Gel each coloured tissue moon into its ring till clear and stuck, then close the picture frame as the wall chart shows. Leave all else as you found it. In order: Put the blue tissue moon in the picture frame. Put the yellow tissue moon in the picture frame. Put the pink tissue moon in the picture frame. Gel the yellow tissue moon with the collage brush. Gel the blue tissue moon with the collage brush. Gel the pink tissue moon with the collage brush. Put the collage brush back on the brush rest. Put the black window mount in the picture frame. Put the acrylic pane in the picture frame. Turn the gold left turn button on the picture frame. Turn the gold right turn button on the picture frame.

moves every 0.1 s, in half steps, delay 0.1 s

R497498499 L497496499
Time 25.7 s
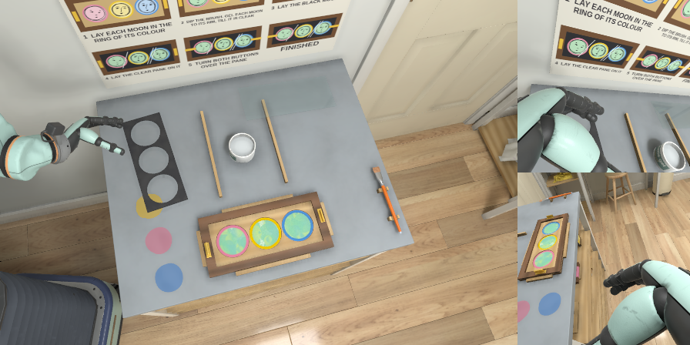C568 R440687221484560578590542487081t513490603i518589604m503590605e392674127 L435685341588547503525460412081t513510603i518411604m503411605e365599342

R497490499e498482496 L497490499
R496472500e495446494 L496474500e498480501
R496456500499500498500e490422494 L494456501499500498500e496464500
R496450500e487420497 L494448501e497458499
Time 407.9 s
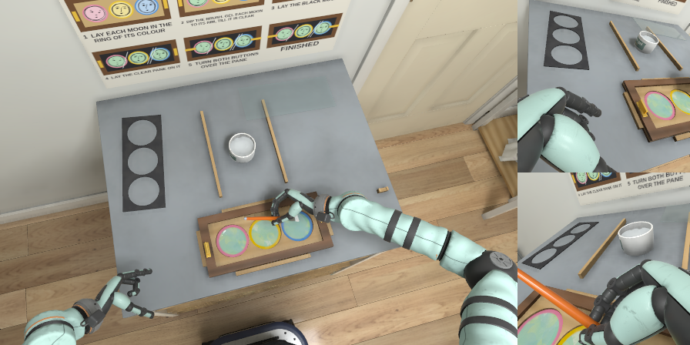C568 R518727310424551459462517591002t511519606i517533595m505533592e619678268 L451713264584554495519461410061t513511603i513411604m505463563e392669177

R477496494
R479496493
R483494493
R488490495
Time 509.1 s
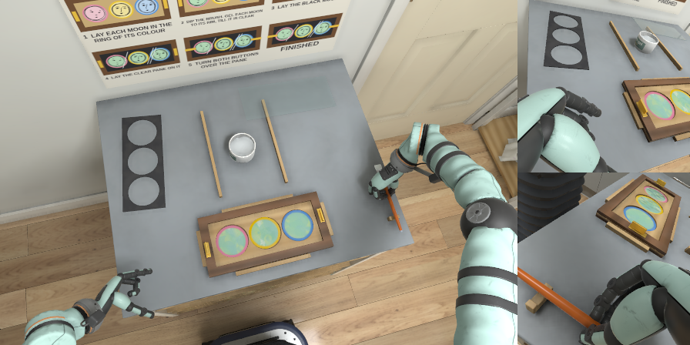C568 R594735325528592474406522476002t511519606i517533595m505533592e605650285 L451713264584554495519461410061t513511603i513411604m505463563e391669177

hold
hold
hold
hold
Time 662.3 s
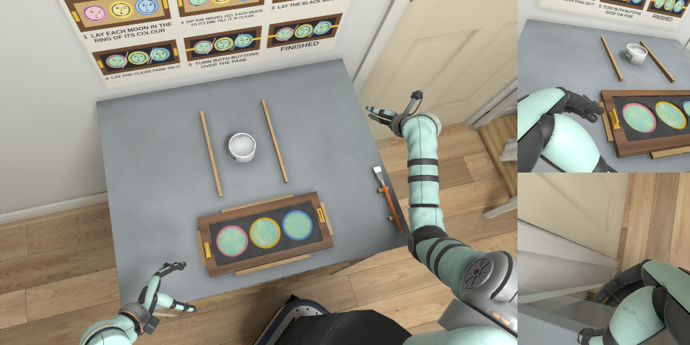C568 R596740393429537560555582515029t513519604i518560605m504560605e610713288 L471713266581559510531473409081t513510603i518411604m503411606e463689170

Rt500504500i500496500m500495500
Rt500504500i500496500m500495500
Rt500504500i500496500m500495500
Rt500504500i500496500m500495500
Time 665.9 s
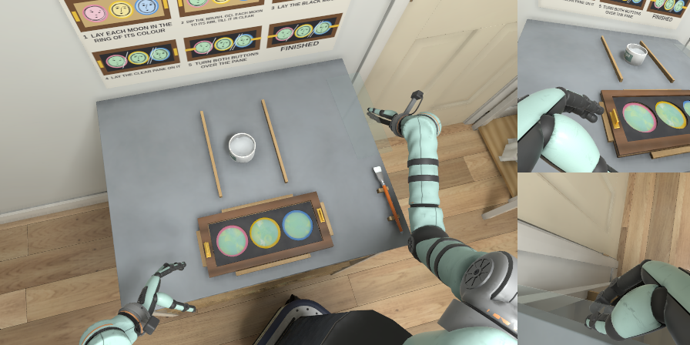C568 R596740393429537560555582515000t514533604i517547605m503541604e610713288 L471713266581559510531473409081t513510603i518411604m503411606e463689170

Rt498518492
hold
hold
hold
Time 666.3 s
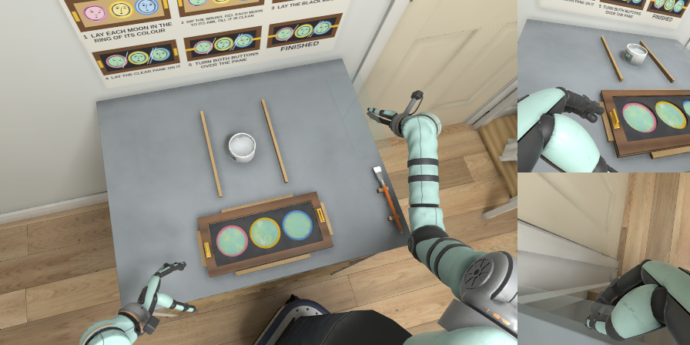C568 R596740393429537560555582515000t514533604i517547605m503541604e610713288 L471713266581559510531473409081t513510603i518411604m503411606e463689170

hold
hold
hold
hold
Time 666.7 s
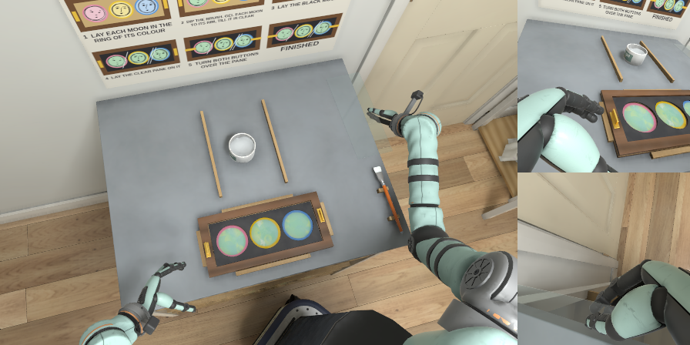C568 R596740393429537560555582515000t514533604i517547605m503541604e610713288 L471713266581559510531473409081t513510603i518411604m503411606e463689170

hold
hold
hold
hold
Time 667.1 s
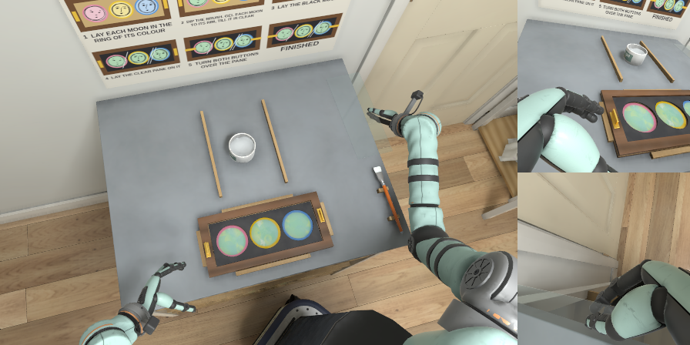C568 R596740393429537560555582515000t514533604i517547605m503541604e610713288 L471713266581559510531473409081t513510603i518411604m503411606e463689170

hold
hold
hold
Rt497517492m501495497
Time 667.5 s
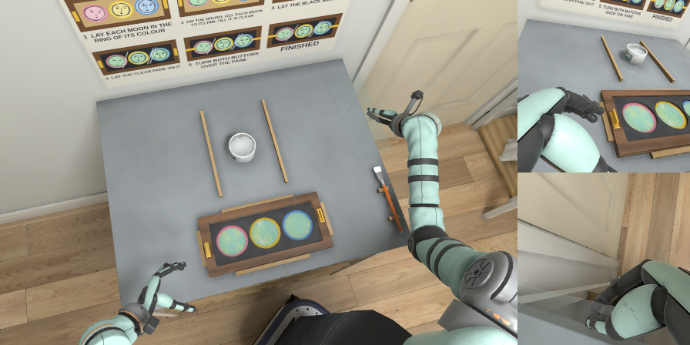C568 R596740393429537560555582515000t514533604i517547605m503541604e610713288 L471713266581559510531473409081t513510603i518411604m503411606e463689170

hold
hold
hold
hold
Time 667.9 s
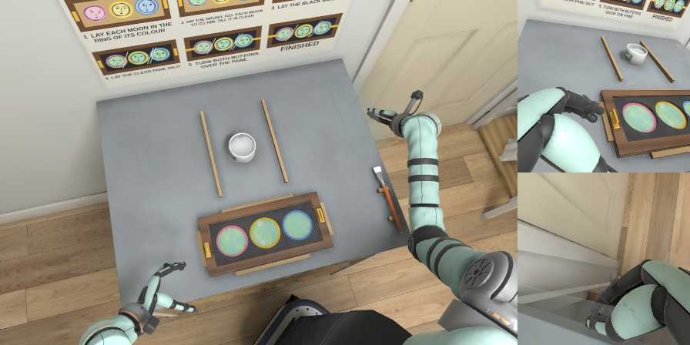C568 R596740393429537560555582515000t513533604i517547605m503541604e610713288 L471713266581559510531473409081t513510603i518411604m503411606e463689170

hold
hold
hold
hold
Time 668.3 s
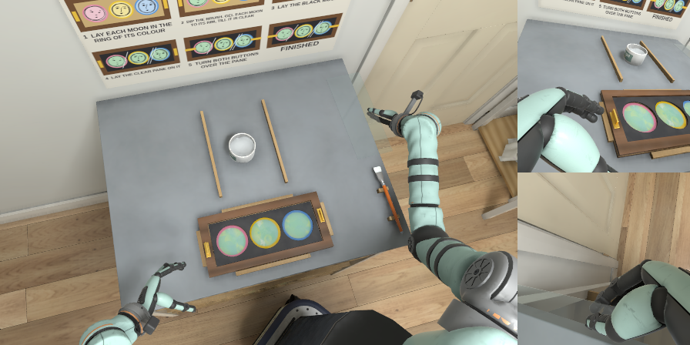C568 R596740393429537560555582515000t513533604i517547605m503541604e610713288 L471713266581559510531473409081t513510603i518411604m503411606e463689170

hold
hold
R499484498
R496470497
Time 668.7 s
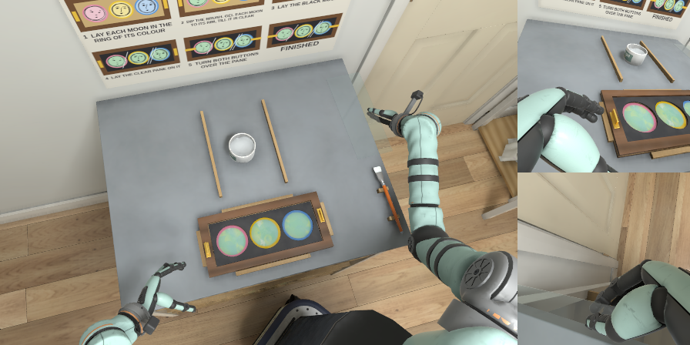C568 R596739393429537560555582515000t513533604i517547605m503541604e610713288 L471713266581559510531473409081t513510603i518411604m503411606e463689170

R494462496
R493460495
R490452494e501498506
R489442492i500490496
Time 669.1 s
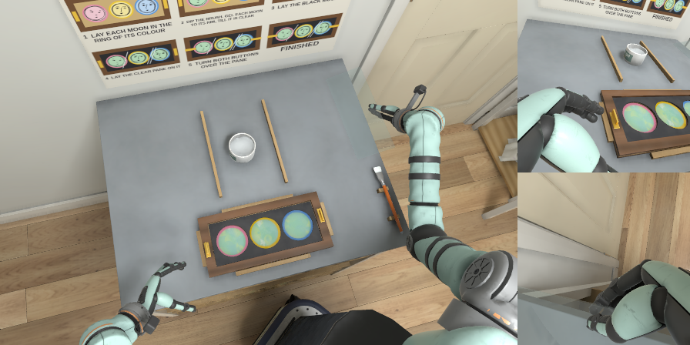C568 R594731392429537561555582515000t511533604i517545604m503543605e609713289 L471713266581559510531473409081t513510603i518411604m503411606e463689170

R488436490
R486430489t501518493i500493497m501492496
R485428487500498500500
R480432483500496500500
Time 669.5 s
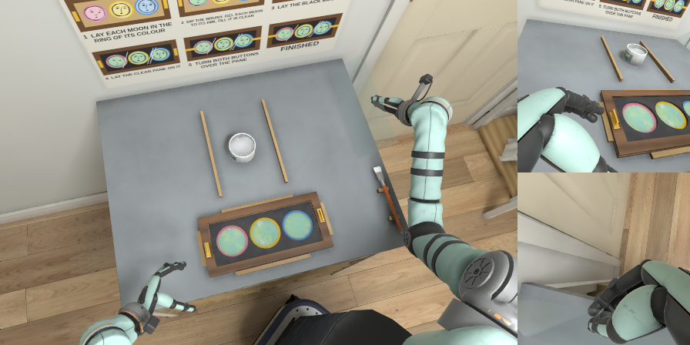C568 R592716390429537560556582515000t510533604i518542603m504544605e607712292 L471713267580559510531473409081t513510603i518411604m503411606e463689170

R472440471500490500500
R463448461499482503500t503518492i499496498m500490495
R454464447499474503500
R445478438499468503500
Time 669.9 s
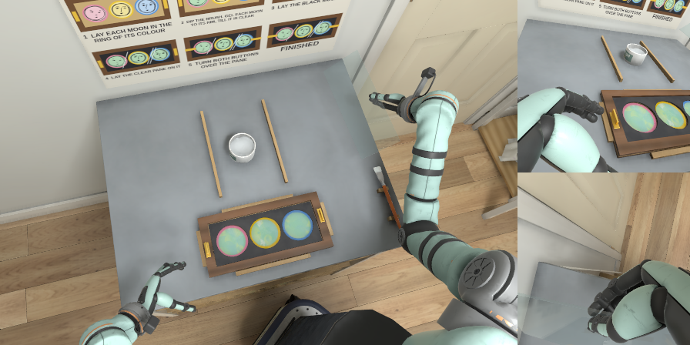C568 R585707383424537553554582520000t510533604i518543604m503544605e604712293 L471713267581559510531473409081t513510603i518411604m503411606e463689170

R442486433499464503500
R442490433498464501500t503518492i499493497
R442490433496464502500
R440490434497464504500
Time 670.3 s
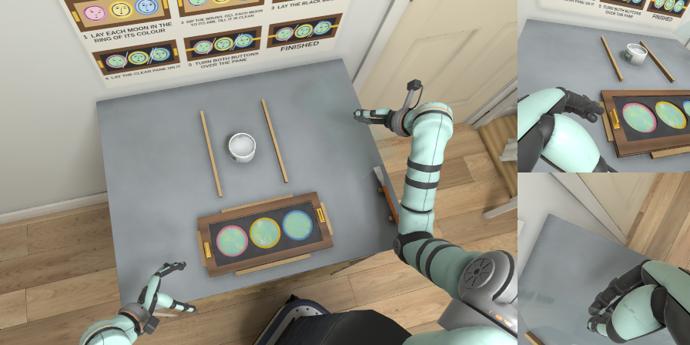C568 R572704368413537532547582532000t510533604i518544604m502543605e602714288 L471713266581559510531473409081t513510603i518411604m503411606e463689170

R440490434499462503500
R443492435499462503500
R444496436497464504500e502504490
R444498441496464502500e512502496
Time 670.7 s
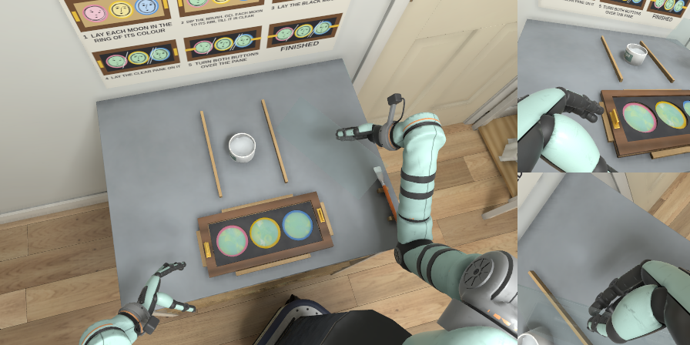C568 R557703351407536505534583543000t511533604i517544604m502543605e602716283 L471713266581559510531473409081t513510603i518411604m503411606e463689170

R446502444498464501500t504519492m503491494e522498500
R447506444498462501500
R448508445499462503500
R448510445499464503500i500495498m497491495e484504495
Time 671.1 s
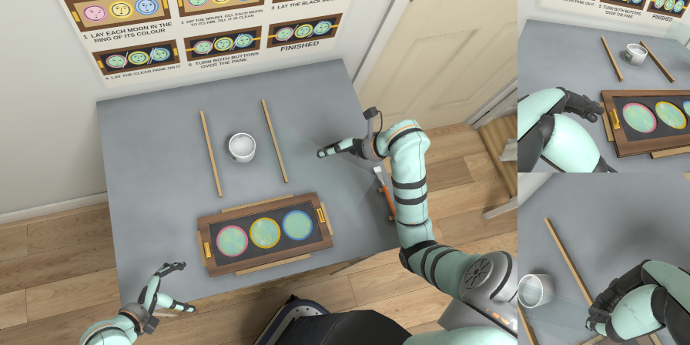C568 R545705339409536479521583551000t512533604i517543603m507543604e604716283 L471713266581559510531473409081t513510603i518411604m503411606e463689170

R446508446498464501500e487502500
R446508446498464501500e504496512
R447508448498466501500
R449508447500466500500
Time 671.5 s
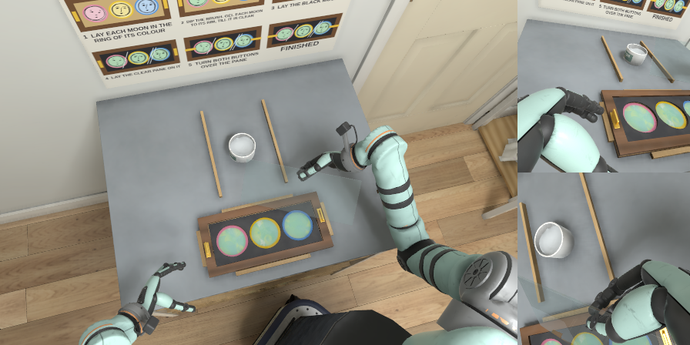C568 R533707326418536456507584554000t512533604i518544604m502542603e603716284 L471713266581558510531473409081t513510603i518411604m503411606e463689170

R447508448501464502500e470498504
R447508448498464501500e462498501
R447506448498466501500
R451506451500468500500e477496512
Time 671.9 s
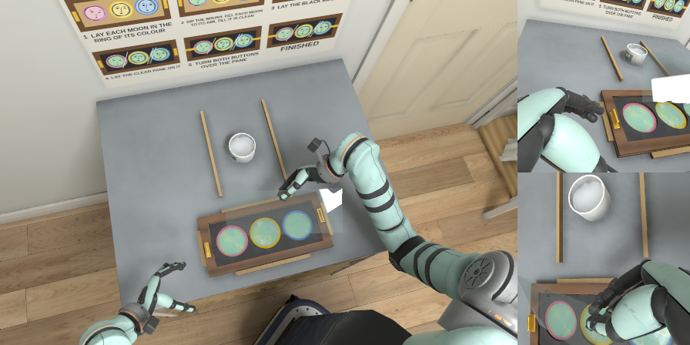C568 R521710314432535435492584554000t512533604i518544604m502542603e596715284 L471713266581558510531473409081t513510603i518411604m503411606e463689170

R463504461500476500500e489494519
R476502474500484500500e493494513
R489500487e494496505
R498498496498498501500
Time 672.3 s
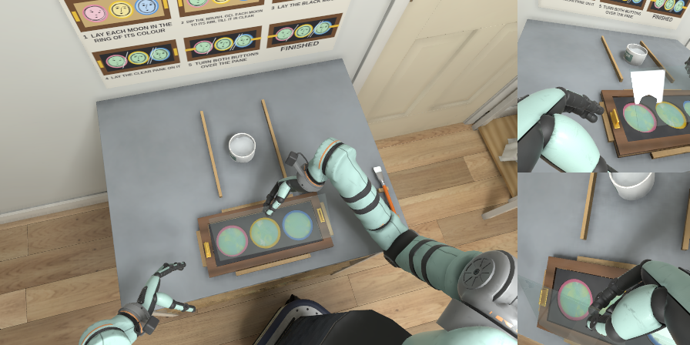C568 R515711308442536427485584553000t512533604i518544604m502542603e594714287 L471713266581559510531473409081t513510603i518411604m503411606e463689170

hold
hold
hold
hold
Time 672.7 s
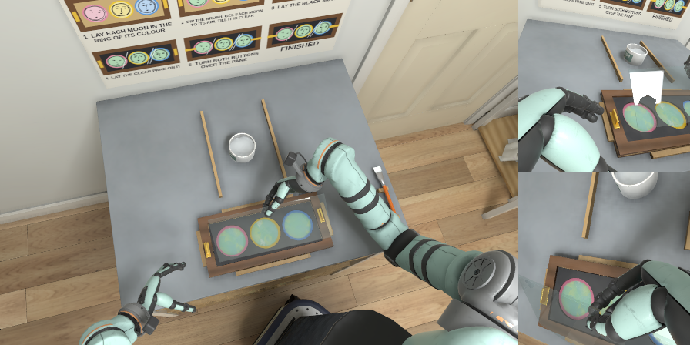C568 R515711308442535426485584552000t512533604i518544604m502542603e594714287 L471713266581558510531473409081t513510603i518411604m503411606e463689170

hold
hold
hold
hold
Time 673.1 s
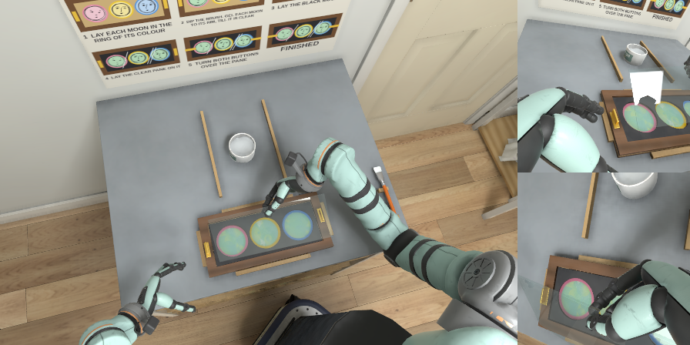C568 R515711308442535427485584552000t512533604i518544604m502542603e594714287 L471713266581558510531473409081t513510603i518411604m503411606e463689170

hold
hold
hold
hold
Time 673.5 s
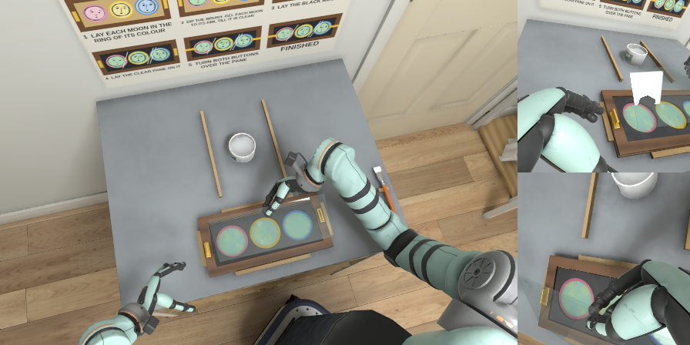C568 R515711308442535427485584552000t512533604i518544604m502542603e594714287 L471713266581558510531473409081t513510603i518411604m503411606e463689170

hold
hold
hold
hold
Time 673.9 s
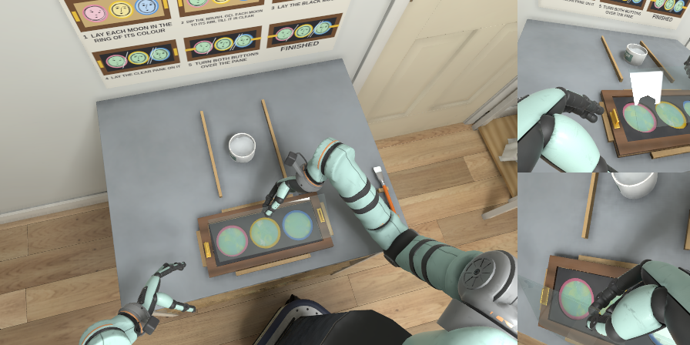C568 R515711308442535427485584552000t512533604i518544604m502542603e594714287 L471713266581558510531473409081t513510603i518411604m503411606e463689170

Rt503520491m503491495
hold
hold
hold
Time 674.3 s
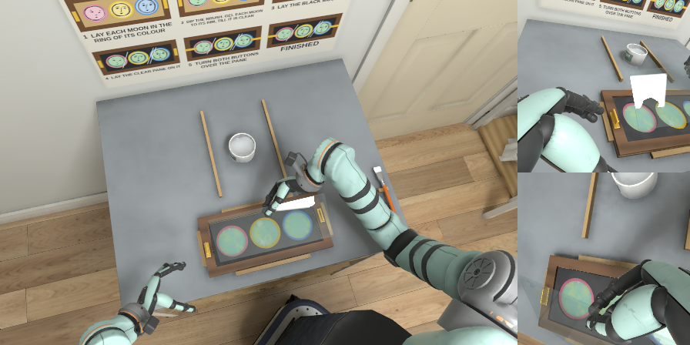C568 R515711308442535427485584552000t513533604i518544604m502541603e594714287 L471713266581558510531473409081t513510603i518411604m503411606e463689170

hold
hold
hold
hold
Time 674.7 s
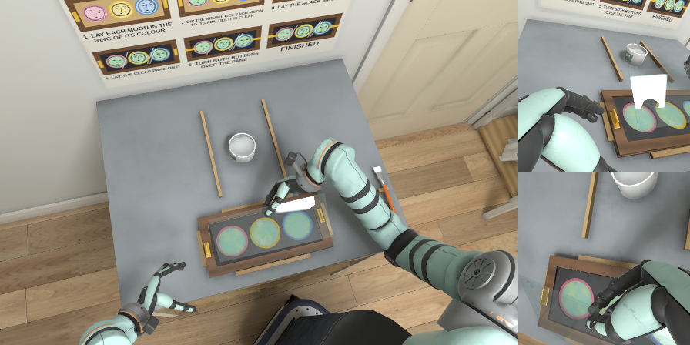C568 R515711308442535427485584552000t513533604i518544604m502542603e594714287 L471713266581558510531473409081t513510603i518411604m503411606e463689170

hold
hold
hold
hold
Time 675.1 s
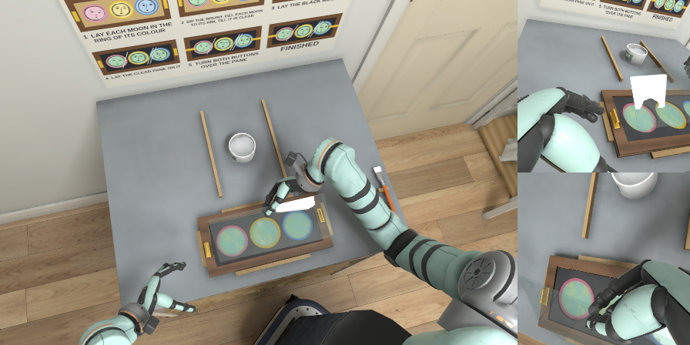C568 R515711308442535427485584552000t513533604i518544604m502542603e594714287 L471713266581558510531473409081t513510603i518411604m503411606e463689170

hold
hold
hold
hold
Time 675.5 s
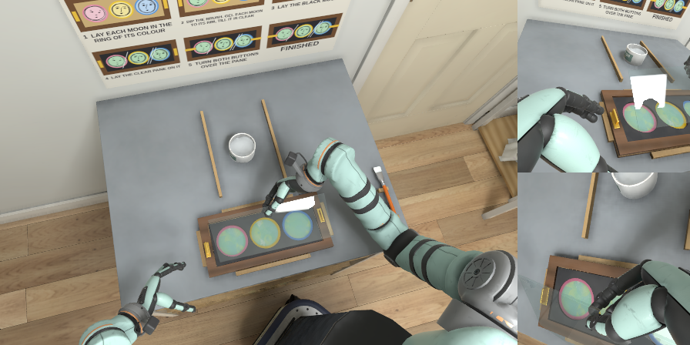C568 R515711308442535427485584552000t513533604i518544604m502542603e594714287 L471713266581558510531473409081t513510603i518411604m503411606e463689170

hold
hold
hold
hold
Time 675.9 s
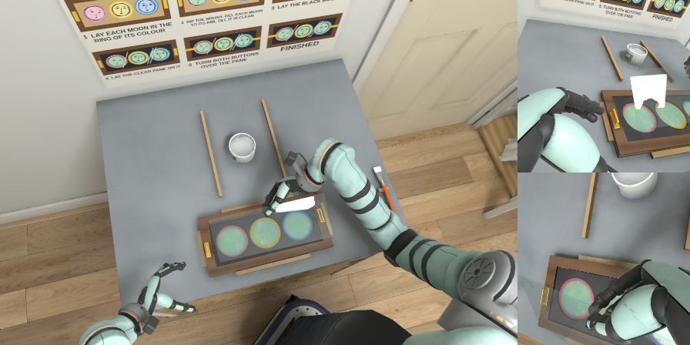C568 R515711308442535427485584552000t513533604i518544604m502542603e594714287 L471713266581558510531473409081t513510603i518411604m503411606e463689170

hold
hold
hold
hold
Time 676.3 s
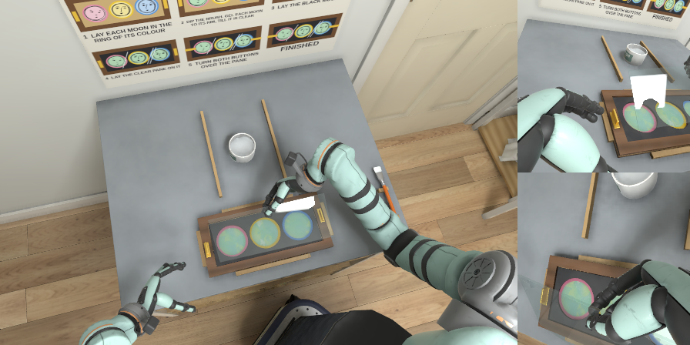C568 R515711308442535427485584552000t513533604i518544604m502542603e594714287 L471713266581558510531473409081t513510603i518411604m503411606e463689170

hold
hold
hold
hold
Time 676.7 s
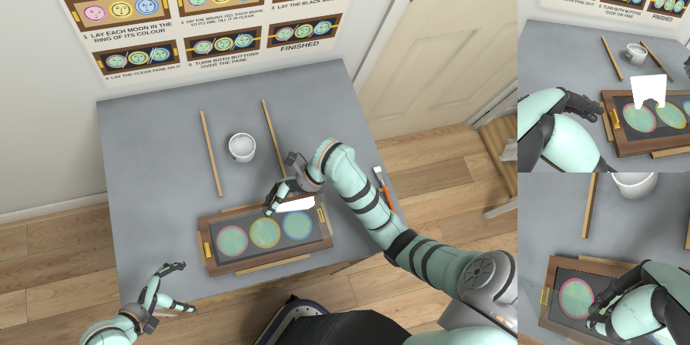C568 R515711308442535427485584552000t513533604i518544604m502542603e594714287 L471713266581558510531473409081t513510603i518411604m503411606e463689170

hold
hold
hold
hold
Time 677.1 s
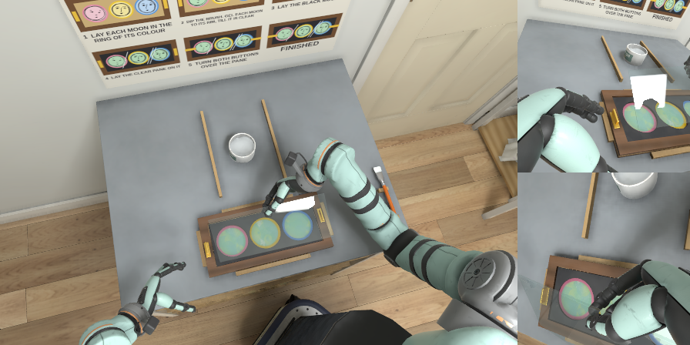C568 R515711308442535427485584552000t513533604i518544604m502542603e594714287 L471713266581558510531473409081t513510603i518411604m503411606e463689170

hold
hold
hold
hold
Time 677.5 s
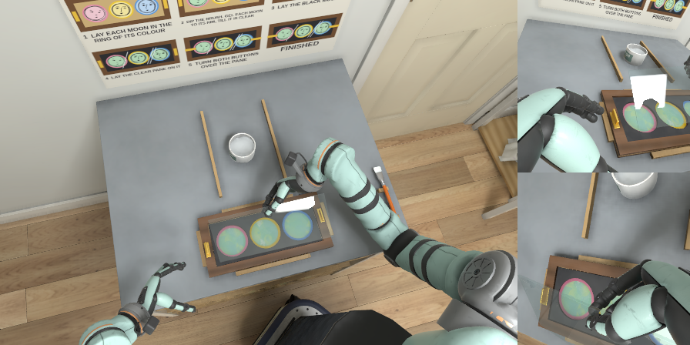C568 R515711308442535427485584552000t513533604i518544604m502542603e594714287 L471713266581558510531473409081t513510603i518411604m503411606e463689170

hold
hold
hold
hold
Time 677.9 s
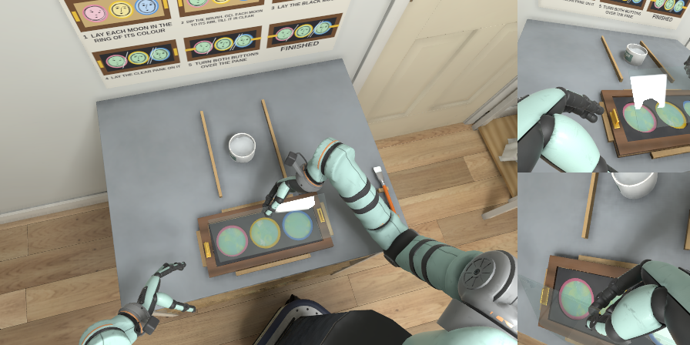C568 R515711308442535427485584552000t513533604i518544604m502542603e594714287 L471713266581558510531473409081t513510603i518411604m503411606e463689170

hold
hold
hold
hold
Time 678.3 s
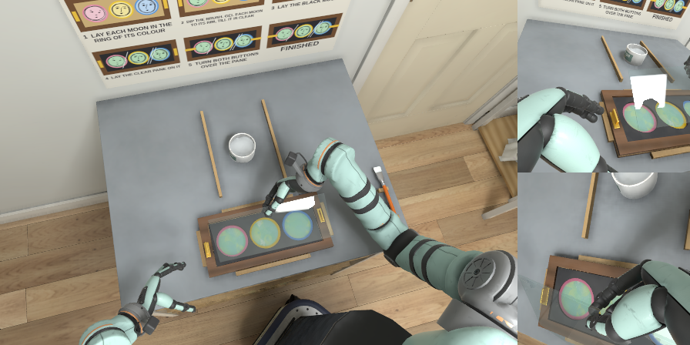C568 R515711308442535427485584552000t513533604i518544604m502542603e594714287 L471713266581558510531473409081t513510603i518411604m503411606e463689170

hold
Rt501520491
hold
R502506499500498504500
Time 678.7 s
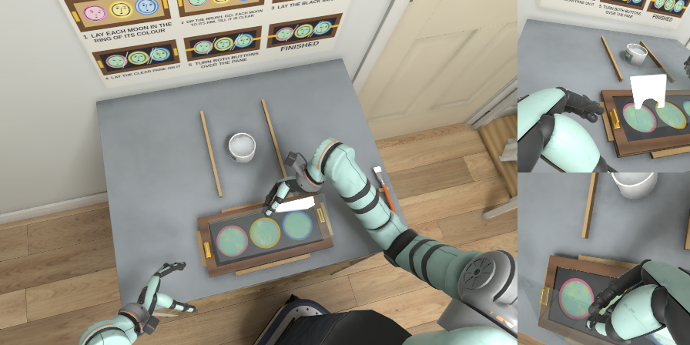C568 R515711308442535427485584552000t512533604i518544604m502542603e594714287 L471713266581558510531473409081t513510603i518411604m503411606e463689170

R501518502499498512500
R501524502498496514500e503510474
R501528502498496514500e515506486
R501526506498496514500e514506488
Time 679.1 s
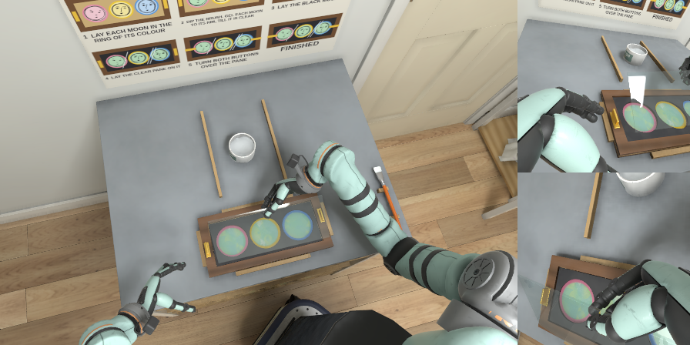C568 R515717308441528424476583550000t512533604i518544604m502542603e596716282 L471713266581558510531473409081t513510603i518411604m503411606e463689170

R501524506498496514500e507506487
R501516502498498510500e504504489
R502504499500500504500e502502495
hold
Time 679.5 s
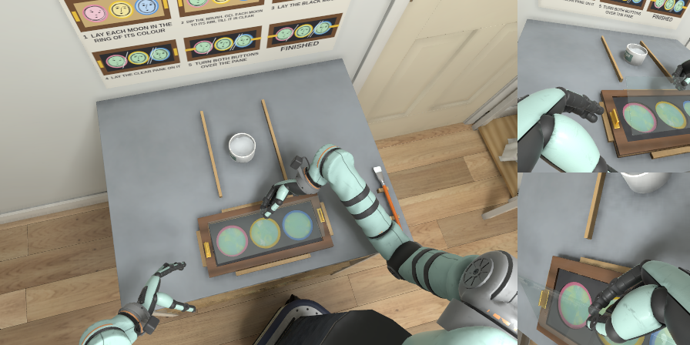C568 R515721309441523423468581549000t512533604i518544604m502542603e597717280 L471713266581558510531473409081t513510603i518411604m503411606e463689170

hold
hold
hold
hold
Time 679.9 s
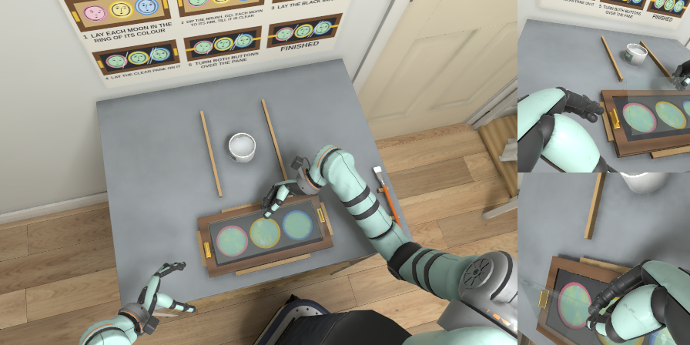C568 R515720309440523423468581549000t512533604i518544604m502542603e597717280 L471713266581558510531473409081t513510603i518411604m503411606e463689170

hold
hold
hold
hold
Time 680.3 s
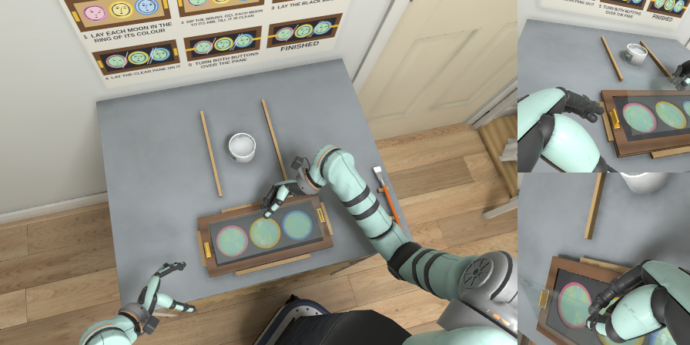C568 R515720309440523423468581549000t512533604i518544604m502542603e597717280 L471713266581558510531473409081t513510603i518411604m503411606e463689170

hold
hold
hold
hold
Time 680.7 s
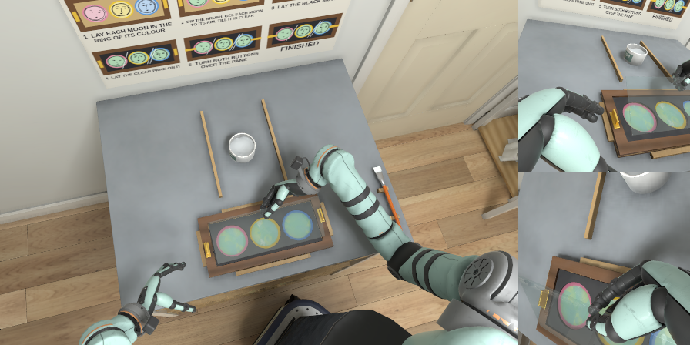C568 R515720309440523423468581549000t512533604i518544604m502542603e597717280 L471713266581558510531473409081t513510603i518411604m503411606e463689170

hold
hold
hold
Rt502521490i499493497
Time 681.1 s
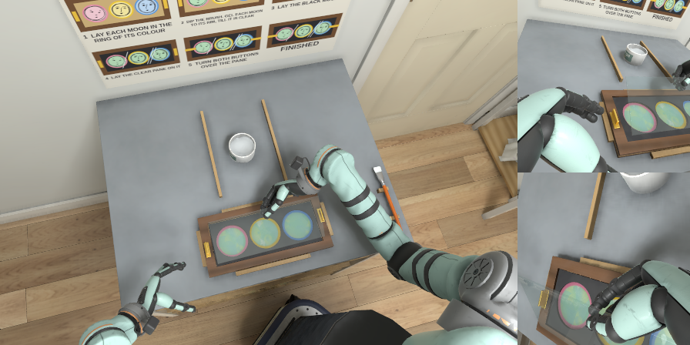C568 R515720309440523423468581549000t512533604i518544604m502542603e597717280 L471713266581558510531473409081t513510603i518411604m503411606e463689170

hold
hold
hold
hold
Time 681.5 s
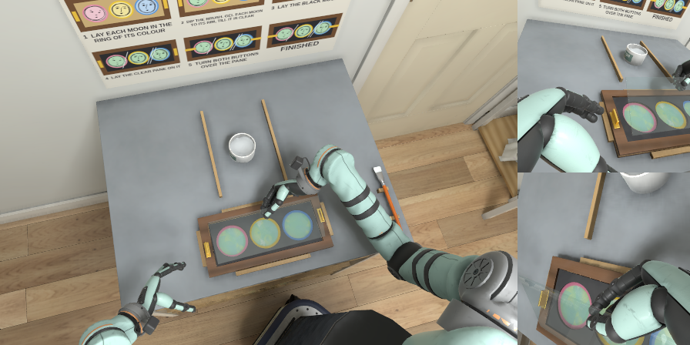C568 R515720309440523423468581549000t512533604i517544604m502542603e597717280 L471713266581558510531473409081t513510603i518411604m503411606e463689170

hold
hold
hold
hold
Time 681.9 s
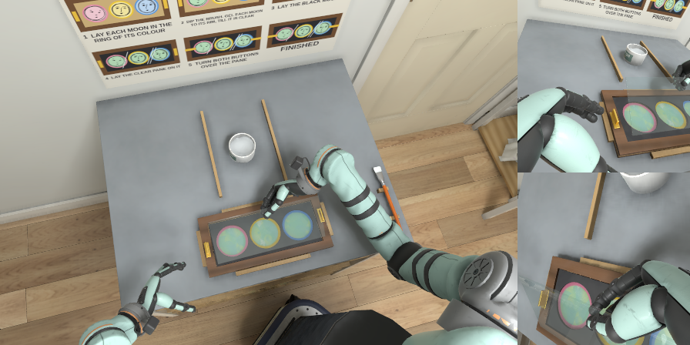C568 R515720309440523423468581549000t512533604i517544604m502542603e597717280 L471713266581558510531473409081t513510603i518411604m503411606e463689170

hold
hold
hold
hold
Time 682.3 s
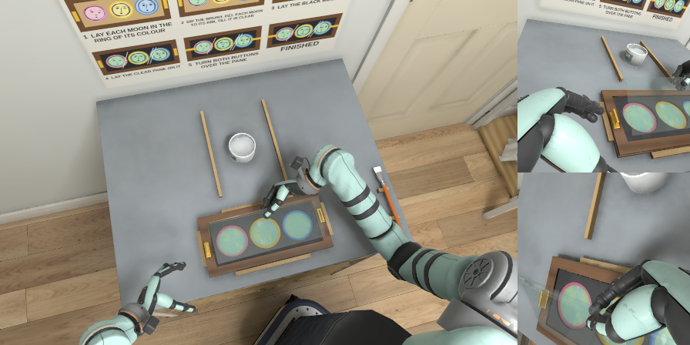C568 R515720309440523423468581549000t512533604i517544604m502542603e597717280 L471713266581558510531473409081t513510603i518411604m503411606e463689170

hold
hold
hold
hold
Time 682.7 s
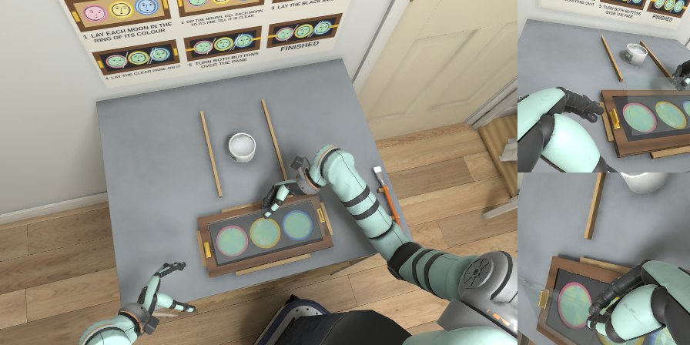C568 R515720309440523423468581549000t512533604i517544604m502542603e597717280 L471713266581558510531473409081t513510603i518411604m503411606e463689170

hold
hold
hold
hold
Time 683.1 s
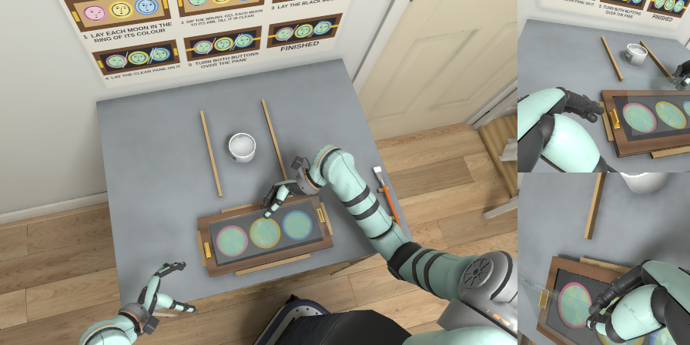C568 R515720309440523423468581549000t512533604i517544604m502542603e597717280 L471713266581558510531473409081t513510603i518411604m503411606e463689170

hold
hold
R502504499500502500500
R502512499e508500498
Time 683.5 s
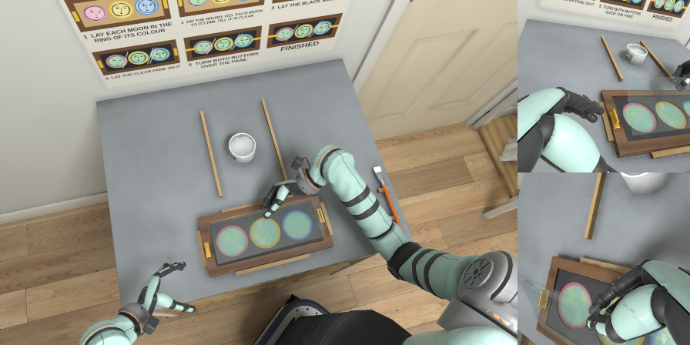C568 R515721309440524423468581549000t512533604i517544604m502542603e597717280 L471713266581558510531473409081t513510603i518411604m503411606e463689170

R502514499499502503500e514500502
R504512498e513500503
R504508498500500500500e510498506
R501506497e509498509
